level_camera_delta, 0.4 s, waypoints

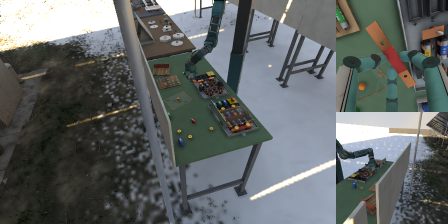R 106 952 1379, 0 100 0, 86 1 -51, 24, tips 0 -20 151, 21 12 153, -15 9 150. Base. Camera 1890, -6 69 72, 100 9 0

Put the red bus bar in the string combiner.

R550495445500414499480t500511495i480488489m513492492 B500500500
